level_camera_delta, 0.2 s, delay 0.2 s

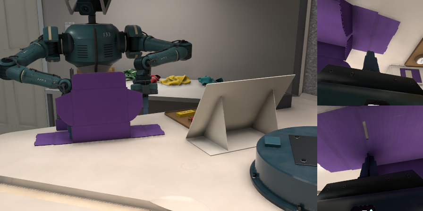R -362 525 1431, 10 95 -30, 96 -1 27, 2. L -60 448 1520, 5 97 -22, 97 0 23, 0. Base. Camera 542, 0 27 96, 100 1 0

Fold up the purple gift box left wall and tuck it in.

R499510500501499500498 L575539518521500505501 B500500500
